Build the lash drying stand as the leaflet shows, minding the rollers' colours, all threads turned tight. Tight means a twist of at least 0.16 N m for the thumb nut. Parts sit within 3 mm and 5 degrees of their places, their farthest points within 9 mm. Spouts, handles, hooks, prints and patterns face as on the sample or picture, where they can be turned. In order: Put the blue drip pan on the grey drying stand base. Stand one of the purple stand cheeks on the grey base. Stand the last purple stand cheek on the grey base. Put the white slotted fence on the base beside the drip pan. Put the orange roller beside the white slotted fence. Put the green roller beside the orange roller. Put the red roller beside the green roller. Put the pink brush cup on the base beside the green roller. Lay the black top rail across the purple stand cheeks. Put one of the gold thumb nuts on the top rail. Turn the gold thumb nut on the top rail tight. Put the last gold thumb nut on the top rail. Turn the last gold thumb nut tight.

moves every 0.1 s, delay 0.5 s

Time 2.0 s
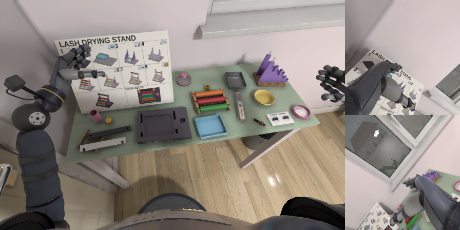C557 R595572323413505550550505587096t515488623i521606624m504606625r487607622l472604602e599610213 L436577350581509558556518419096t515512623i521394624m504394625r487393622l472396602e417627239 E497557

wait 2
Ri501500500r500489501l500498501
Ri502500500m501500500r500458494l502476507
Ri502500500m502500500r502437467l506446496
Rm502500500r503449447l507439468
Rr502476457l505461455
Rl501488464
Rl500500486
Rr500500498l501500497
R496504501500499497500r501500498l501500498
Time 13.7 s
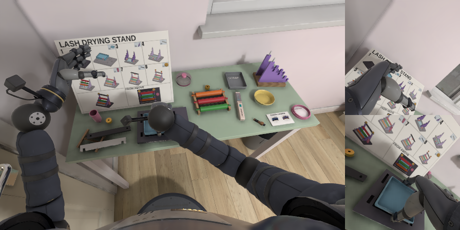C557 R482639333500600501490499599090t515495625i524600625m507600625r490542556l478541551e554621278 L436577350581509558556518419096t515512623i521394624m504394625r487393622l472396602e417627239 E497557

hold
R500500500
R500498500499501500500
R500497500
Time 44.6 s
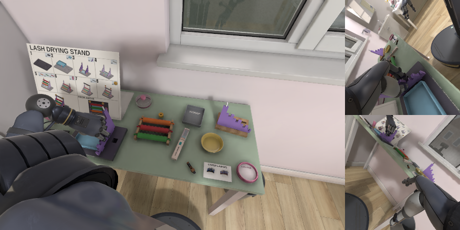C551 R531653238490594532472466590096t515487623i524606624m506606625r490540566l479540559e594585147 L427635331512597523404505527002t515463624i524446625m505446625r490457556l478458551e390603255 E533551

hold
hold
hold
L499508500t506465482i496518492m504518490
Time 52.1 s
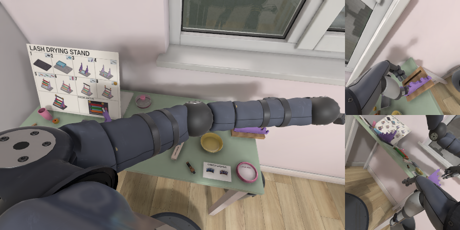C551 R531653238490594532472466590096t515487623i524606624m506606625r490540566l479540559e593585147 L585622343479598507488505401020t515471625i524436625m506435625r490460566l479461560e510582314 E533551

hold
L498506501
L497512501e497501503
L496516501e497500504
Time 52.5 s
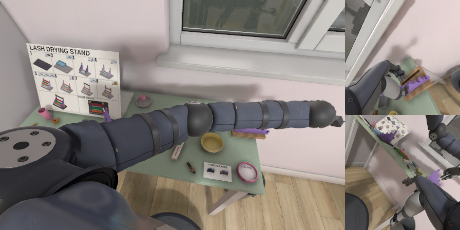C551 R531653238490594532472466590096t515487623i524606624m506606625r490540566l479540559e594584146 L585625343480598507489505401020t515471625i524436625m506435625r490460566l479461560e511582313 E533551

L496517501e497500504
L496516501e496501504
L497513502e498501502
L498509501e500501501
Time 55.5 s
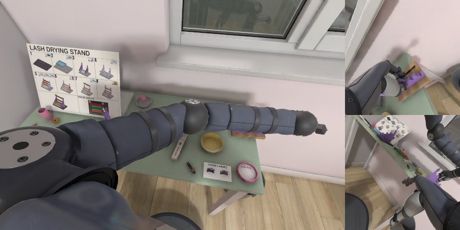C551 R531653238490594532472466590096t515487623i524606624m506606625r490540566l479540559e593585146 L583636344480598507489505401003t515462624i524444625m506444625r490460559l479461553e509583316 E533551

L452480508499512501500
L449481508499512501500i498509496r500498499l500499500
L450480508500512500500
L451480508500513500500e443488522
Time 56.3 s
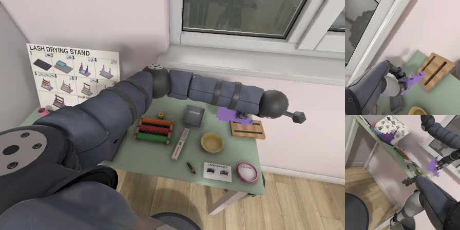C551 R531653238490594532472466590096t515487623i524606624m506606625r490540566l479540559e594585146 L559619348482598511468505405003t515462624i524444625m506444625r490457556l478458551e484572338 E533551

L451481508500512501500
L451481508500512501500
L451481508499512500500
L451480508499512500500
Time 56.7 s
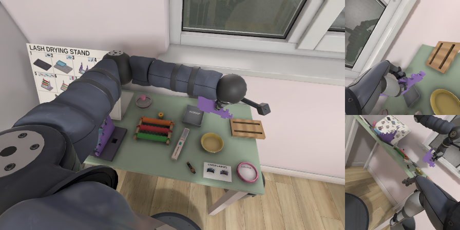C551 R531653238490594532472466590096t515487623i524606624m506606625r490540566l479540559e594585146 L537611352484598514451505413003t515462624i524444625m506444625r490457556l478458551e458566346 E533551

L451480508500512500500
L452481508500512500500
L452481508500512500500
L451480508500512500500
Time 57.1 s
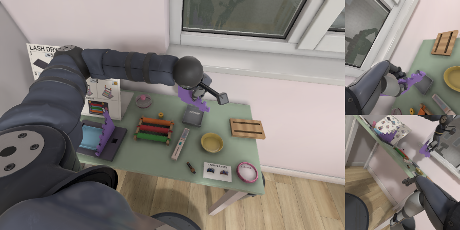C551 R531653238490594532472466590096t515487623i524606624m506606625r490540566l479540559e594584146 L516602355487598517435505424003t515462624i524444625m506444625r490457556l478458551e430562344 E533551

L451481508500512501500
L451481508500512501500
L451481508500513500500
L451482508500513500500e477495461
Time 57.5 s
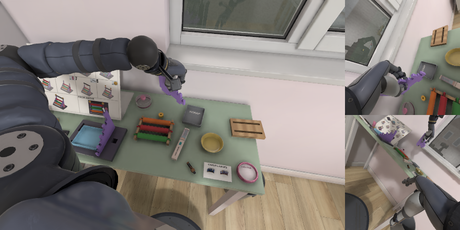C551 R531653238490594532472466590096t515487623i524606624m506606625r490540566l479540559e594585146 L494594359491598519422505437003t515462624i524444625m506444625r490457556l478458551e402554331 E533551

L450486506500513500500
L449492502499513501500
L449502497499513501500
L451511492500513500500
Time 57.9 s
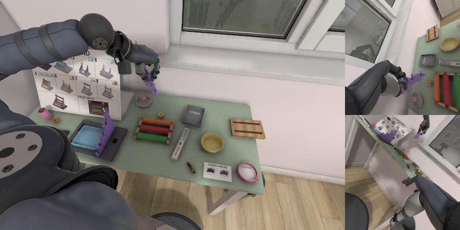C551 R531653238490594532472466590096t515487623i524606624m506606625r490540566l479540559e594585146 L475586362494598521413505450003t515462624i524444625m506444625r490457556l478458551e383548311 E533551

L454520488500512500500
L458527484500511501500
L461530483500511501500e495508474
L461531483500510501500
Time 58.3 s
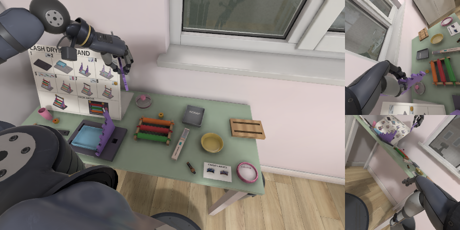C551 R531653238490594532472466590096t515487623i524606624m506606625r490540566l479540559e594585146 L450581364498598521405505470003t515462624i524444625m506444625r490457556l478458551e375546294 E533551

L461531483500510500500
L461531482500510500500
L462531482500510501500
L462531483500510501500
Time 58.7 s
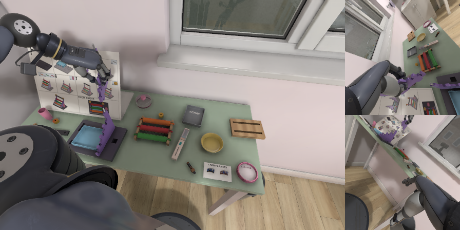C551 R531653238490594532472466590096t515487623i524606624m506606625r490540566l479540559e594585146 L433589359502598521401505485003t515462624i524444625m506444625r490457556l478458551e371546280 E533551

L461530483500510501500
L461530483500510500500
L467532485500509500500
L476533489500507501500
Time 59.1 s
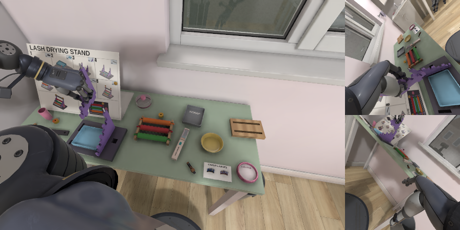C551 R531653238490594532472466590096t515487623i524606624m506606625r490540566l479540559e594585146 L414604350506598520400505502003t515462624i524444625m506444625r490457556l478458551e369550270 E533551

L486528494500504501500
L494519498
L499511499
hold
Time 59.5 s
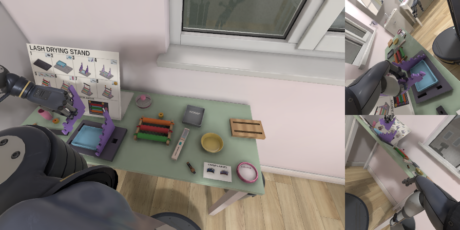C551 R531653238490594532472466590096t515487623i524606624m506606625r490540566l479540559e594585146 L397618342509598519402505517003t515462624i524444625m506444625r490457556l478458551e369553266 E533551

hold
hold
hold
hold
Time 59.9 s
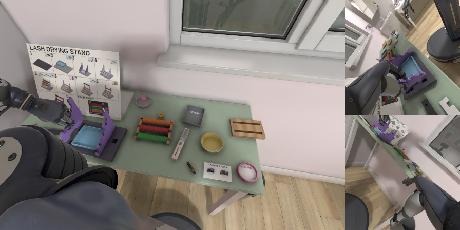C551 R531653238490594532472466590096t515487623i524606624m506606625r490540566l479540559e594585146 L392629340509598519403505522003t515462624i524444625m506444625r490457556l478458551e370556267 E533551

L499501499502501499500
L499503497504502498500
L499505498
L500507499502501500500
L500507500
L500505500500500500500
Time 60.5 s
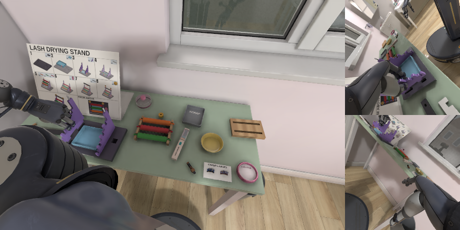C551 R531653238490594532472466590096t515487623i524606624m506606625r490540566l479540559e594585146 L392629340509598519403505522003t515462624i524444625m506444625r490457556l478458551e370556267 E533551

hold
hold
hold
L501500500
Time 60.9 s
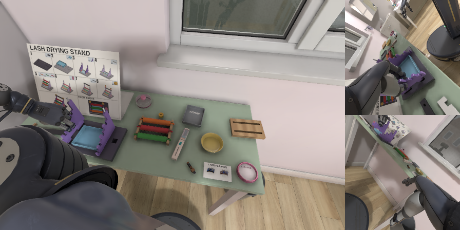C551 R531653238490594532472466590096t515487623i524606624m506606625r490540566l479540559e594585146 L391632340511597523403505524003t515462624i524444625m506444625r490457556l478458551e370558266 E533551

L501501499
L501502499
L500504500
L500505500
L500505500
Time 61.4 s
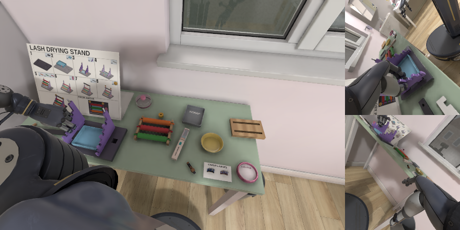C551 R531653238490594532472466590096t515487623i524606624m506606625r490540566l479540559e594585146 L391633339511597523403505524003t515462624i524444625m506444625r490457556l478458551e370558266 E533551

L500507500500499500500t503482493i498508498m499510495
L499508500
L499500501500500500500
L499500500
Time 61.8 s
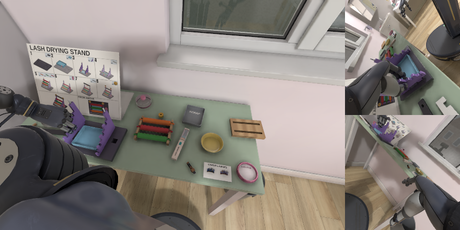C551 R531653238490594532472466590096t515487623i524606624m506606625r490540566l479540559e594585147 L391634339511597523403505524002t515462624i524444625m506444625r490457556l478458551e370558267 E533551

L499501500
hold
L500501500
hold
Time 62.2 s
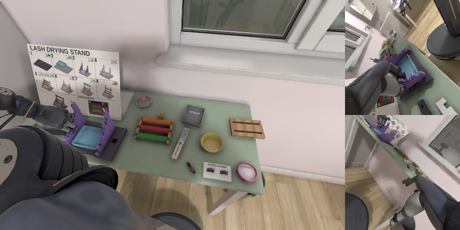C551 R531653238490594532472466590096t515487623i524606624m506606625r490540566l479540559e593585147 L391635340511597524403505524002t515461624i524444625m506444625r490457556l478458551e370559267 E533551

Li498509496
L500503499t504473488i497514494m499515492
L499505499499500500500t505471486i497514493m499516491
L499507498i497515493
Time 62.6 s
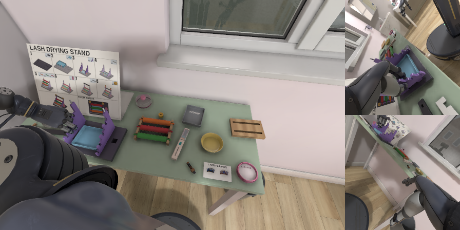C551 R531653238490594532472466590096t515487623i524606624m506606625r490540566l479540559e593585146 L391635340511597523403505524003t515461624i524444626m506444625r490457556l478458551e370559267 E533551

L499507498i497514494m497516491
L499507498m496516491
L499508498t505471486
L499508499
L499507500m502515492
hold
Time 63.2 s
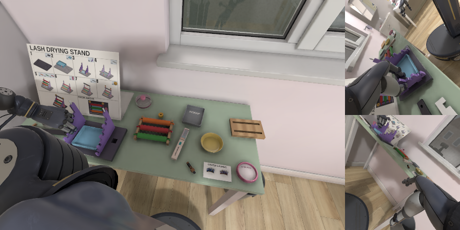C551 R531653238490594532472466590096t515487623i524606624m506606625r490540566l479540559e593585147 L391636339511597523403505524002t515461624i523445625m509444624r490457556l478458551e370559267 E533551

L499507500
Li498515494m496517491
hold
hold
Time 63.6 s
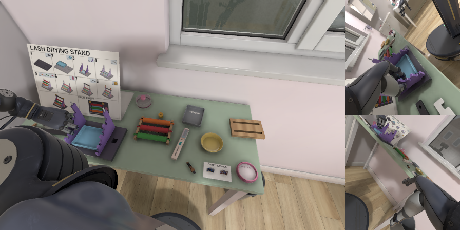C551 R531653238490594532472466590096t515487623i524606624m506606625r490540566l479540559e593585147 L391637339511597523403505524002t513461623i522444625m502444625r490457556l478458551e370560267 E533551

L499506501t508472486m502515492
L498506501
L497507501
L497508500t506472487m499517491
